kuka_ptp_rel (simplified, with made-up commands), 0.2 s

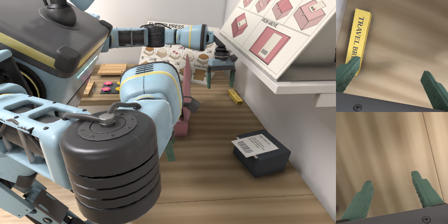R joints 129 38 -99 131 82 -83 92, 409 -125 98, 21 0 -98, 3 -100 0, 63. L joints 109 45 -76 61 92 -88 -63, 633 374 62, 4 -21 -98, -98 -20 1, 100. Torso joints 382. Base. Camera 406 -615 517, -1 85 -53, 100 3 2

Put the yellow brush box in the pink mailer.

L: PTP_REL {A1 1.11, A2 -7.90, A3 -0.03, A4 -14.29, A5 -1.28, A6 -0.34, A7 -7.61}
